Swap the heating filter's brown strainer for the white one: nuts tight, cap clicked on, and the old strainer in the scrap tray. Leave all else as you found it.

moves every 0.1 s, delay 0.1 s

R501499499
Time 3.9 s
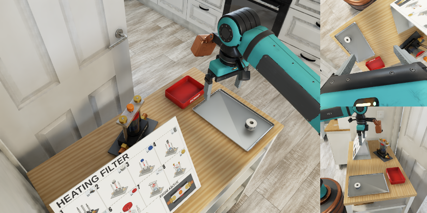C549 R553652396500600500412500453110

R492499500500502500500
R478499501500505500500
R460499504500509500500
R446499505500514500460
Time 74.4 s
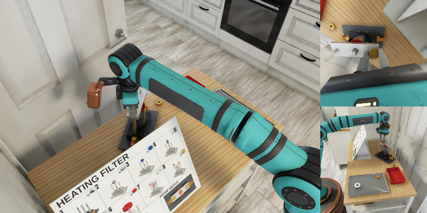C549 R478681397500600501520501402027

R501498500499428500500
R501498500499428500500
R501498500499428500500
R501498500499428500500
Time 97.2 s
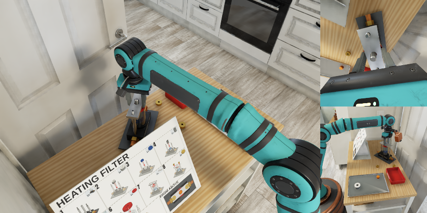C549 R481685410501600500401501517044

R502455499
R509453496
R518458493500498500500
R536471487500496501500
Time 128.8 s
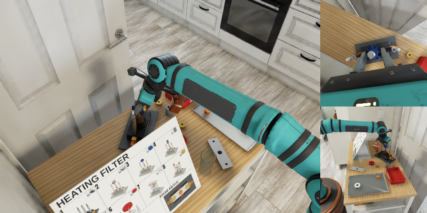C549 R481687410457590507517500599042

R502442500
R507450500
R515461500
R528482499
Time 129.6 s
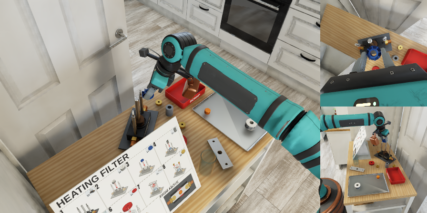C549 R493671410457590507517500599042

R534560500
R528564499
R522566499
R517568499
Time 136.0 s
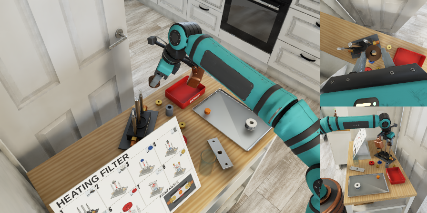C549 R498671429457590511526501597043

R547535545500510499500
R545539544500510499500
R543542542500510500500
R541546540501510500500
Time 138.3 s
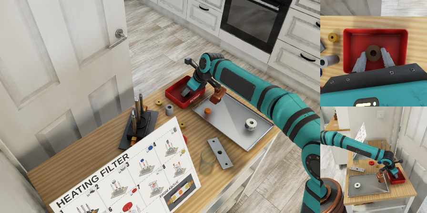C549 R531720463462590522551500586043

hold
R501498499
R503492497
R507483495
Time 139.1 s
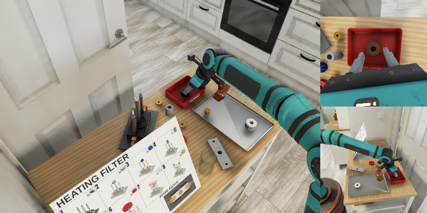C549 R534712461462590522551500586056

R543474471500495500500
R552478465500493500500
R558484461500492500500
R560488459500491500500
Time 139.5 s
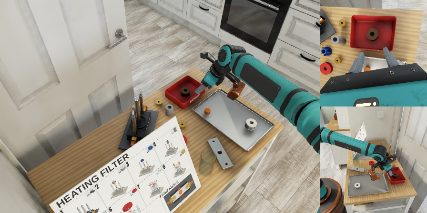C549 R548704453461590520546500589056

R561491458500490500500
R561493458500489499500
R561495458500489499500
R561497458500489499500
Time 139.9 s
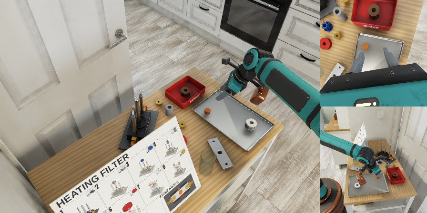C549 R568701440459590516536500593056

R561500457500489500500
R561502457500489499500
R560505457499490499500
R558507458499492499500
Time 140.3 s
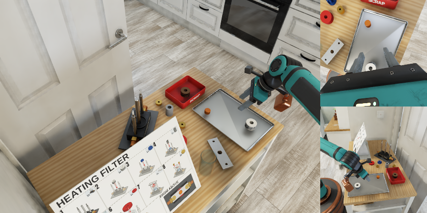C549 R588702427457590511525500597056

R548511464499494499500
R535514472500495499500
R520513483
R509511491
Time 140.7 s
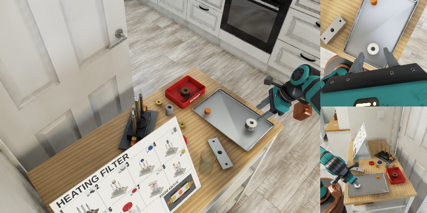C549 R603705417457590508518500598056

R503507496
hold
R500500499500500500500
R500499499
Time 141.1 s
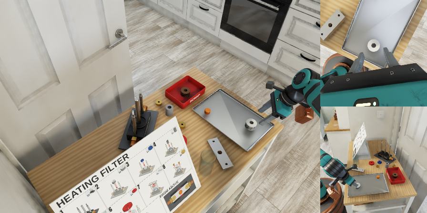C549 R604708416457590507517500599056

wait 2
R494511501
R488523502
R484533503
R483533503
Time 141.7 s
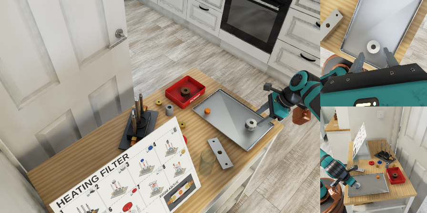C549 R602712416457590507517500599056

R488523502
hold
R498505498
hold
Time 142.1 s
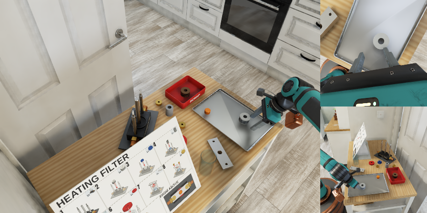C549 R599718417457590508517499599056

hold
R503496498
R507487497
R512476496
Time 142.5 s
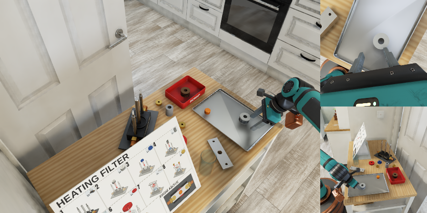C549 R599718417457590509517499599056

R514467497
R510467503
R503472512
R494483519
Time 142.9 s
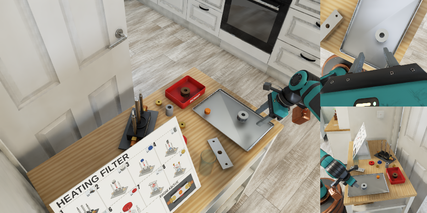C549 R603709417457590508517500599056

R489493521
R489501515
R492504509
R496503503
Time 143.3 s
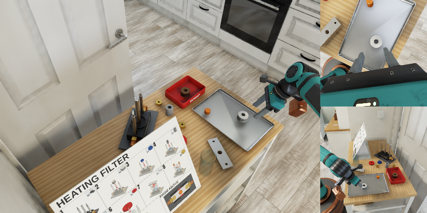C549 R600707423457590507517500599056

R498501500
hold
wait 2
R498497504
R496495508
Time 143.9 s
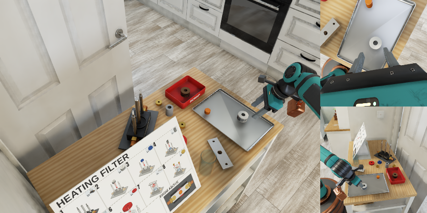C549 R599708424457590507517500599056

R495497509
R495500506
hold
hold
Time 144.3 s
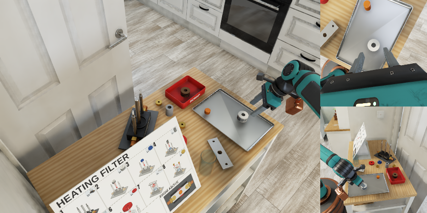C549 R598707426457590507517500599056

hold
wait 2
R494511500
R488523501
R483533502
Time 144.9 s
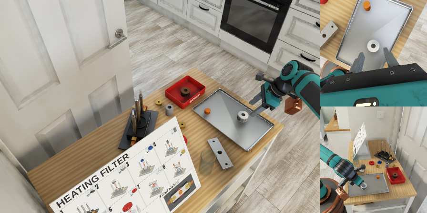C549 R597708427457590507517500599056

R484533502
R488523501
R494512500
hold
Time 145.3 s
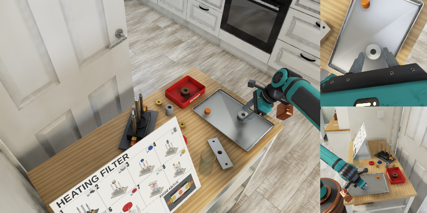C549 R592719428457590507517500599056

hold
R500499499
hold
R500499499500500500474
hold
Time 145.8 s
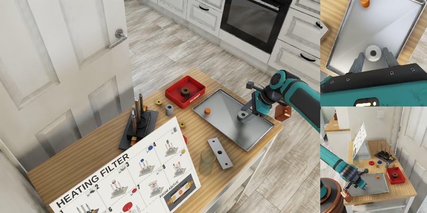C549 R591720428457590507517500599056

hold
hold
R498491499
R496477498
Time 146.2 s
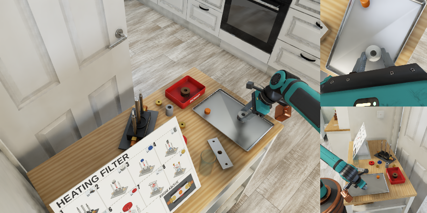C549 R592720428457590507517500599043

R487462497
R474452495
R459449494
R448451492
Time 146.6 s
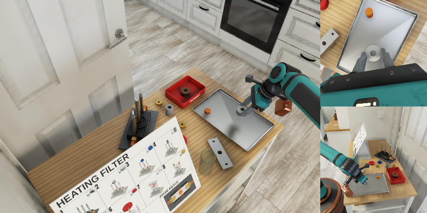C549 R587709427457590507517500599043

R442455491
R439458490
R437460490
R435463490
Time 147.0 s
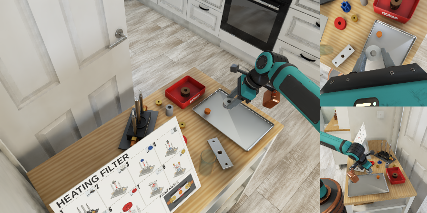C549 R569695424458590508517500599043

R434465490
R434466490
R433467490
R433469490
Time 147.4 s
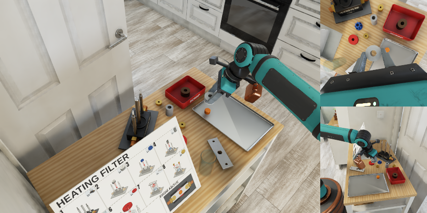C549 R550685421458590507517500599043

R432471490
R431472490
R431473490
R430475490
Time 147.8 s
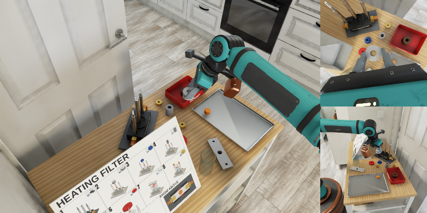C549 R526674417458590508517500599043

R430478489
R430480489
R429484489
R429489490
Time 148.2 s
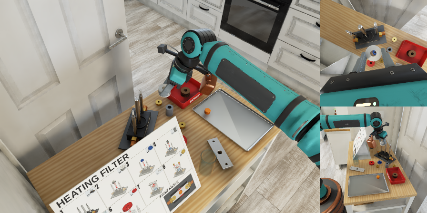C549 R503667413458590508517500599043

R437498491
R450506493
R468511495
R484511497
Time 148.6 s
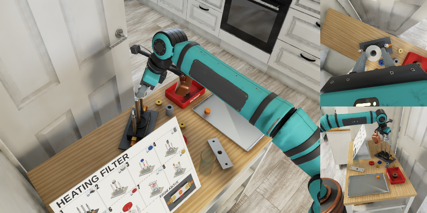C549 R483667410457590507517500599043

R494508498
hold
hold
hold
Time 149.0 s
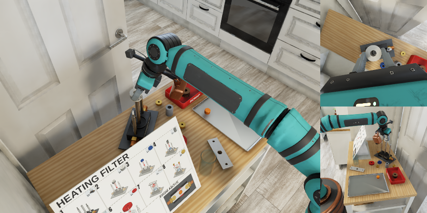C549 R480670410457590507517500599043

hold
hold
hold
hold
R503498500
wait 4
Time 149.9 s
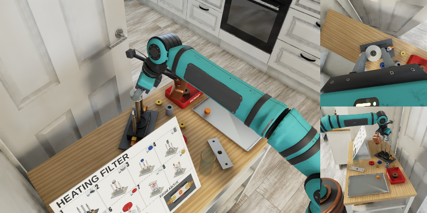C549 R481670410457590507517500599043

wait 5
R501506500
R501515500
R501527500
R501535500
R501545499
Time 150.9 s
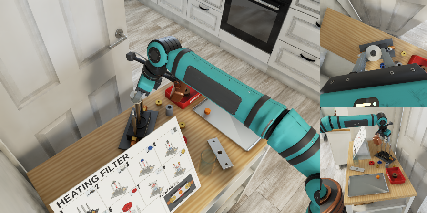C549 R481673410457590507517500599043

R501551499
R501556499
R502556499
R502551499
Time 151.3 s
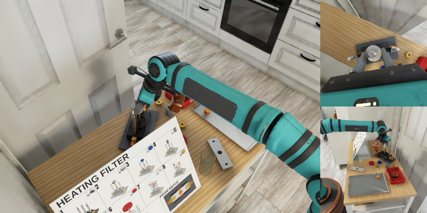C549 R481690410457590507517500599043

R502543499
R502531500
R501521500
hold
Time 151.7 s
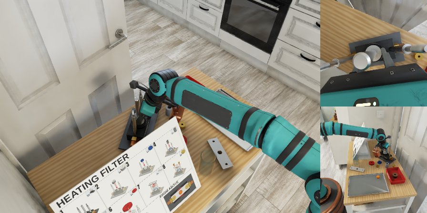C549 R481706410457590507517500599043

R501504499
hold
hold
hold
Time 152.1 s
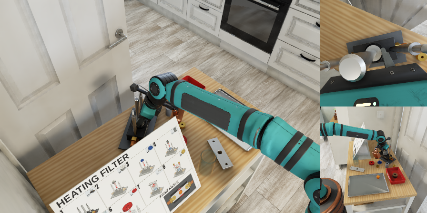C549 R481708410457590507517500599043

R501500500500500500513
hold
hold
hold
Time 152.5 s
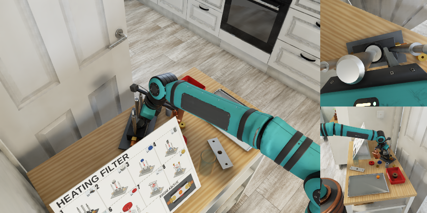C549 R481709410457590507517500599056

R505490498
R512477497
R518463496
R523454495
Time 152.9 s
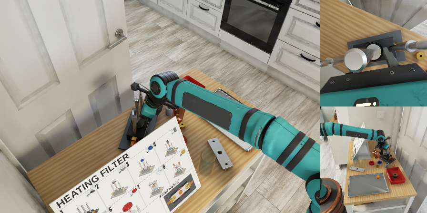C549 R482705410457590507517500599056

R526459496500498500500
R531474498500495500500
R538495500500489500500
R546515501500483500500
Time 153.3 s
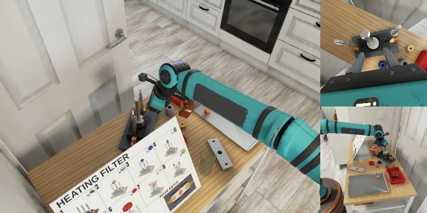C549 R491694409457590506514500599056

R552528502500478500500
R553534502500475500500
R546534502500478500500
R534529501500484500500
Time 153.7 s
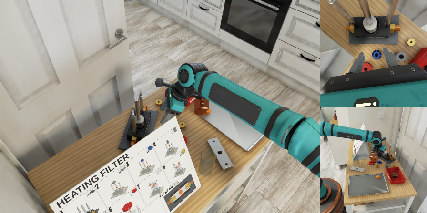C549 R506703410456590496490500600056

R522522500500490499500
R512514499
R505508499500497499500
hold
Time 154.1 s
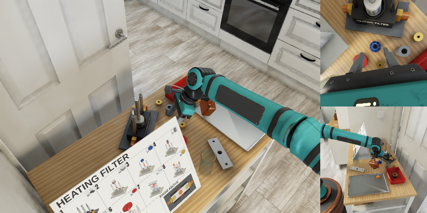C549 R513710410457590491478500598056

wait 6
R500499499
hold
hold
R495511501
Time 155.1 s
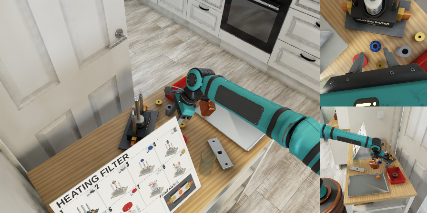C549 R513711410458590490478500597056

R490523502
R485533501
R484533499
R489523498
